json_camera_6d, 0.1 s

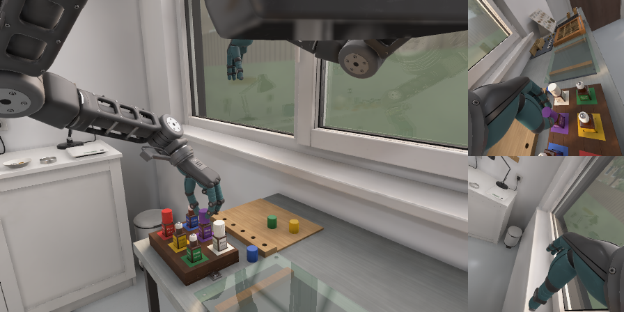R 6 -265 1001, 3 96 26, -27 -24 93, 96, tips 15 -12 123, 21 106 124, 4 106 125, -13 107 122. L -75 139 754, 5 97 26, -92 -5 38, 17, tips 15 -29 124, 24 -61 125, 5 -61 124, -10 -43 56. Camera 432, -3 -96 -27
{"right": {"position": [0.006, -0.265, 1.001], "rotation": [-0.962, 0.104, -0.254, -0.272, -0.245, 0.931], "gripper": 0.096, "thumb": [0.015, -0.012, 0.123], "index": [0.021, 0.106, 0.124], "middle": [0.004, 0.106, 0.125], "ring": [-0.013, 0.107, 0.122]}, "left": {"position": [-0.075, 0.139, 0.754], "rotation": [-0.384, 0.256, -0.887, -0.922, -0.054, 0.383], "gripper": 0.017, "thumb": [0.015, -0.029, 0.124], "index": [0.024, -0.061, 0.125], "middle": [0.005, -0.061, 0.124], "ring": [-0.010, -0.043, 0.056]}}

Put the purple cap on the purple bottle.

{"right": {"position": [0.006, -0.265, 1.001], "rotation": [-0.962, 0.103, -0.252, -0.270, -0.244, 0.931], "gripper": 0.096, "thumb": [0.015, -0.012, 0.123], "index": [0.021, 0.106, 0.124], "middle": [0.004, 0.106, 0.125], "ring": [-0.013, 0.107, 0.122]}, "left": {"position": [-0.075, 0.140, 0.754], "rotation": [-0.789, 0.183, -0.587, -0.613, -0.164, 0.773], "gripper": 0.002, "thumb": [0.017, -0.055, 0.115], "index": [0.021, -0.048, 0.120], "middle": [0.005, -0.049, 0.119], "ring": [-0.010, -0.042, 0.057]}}
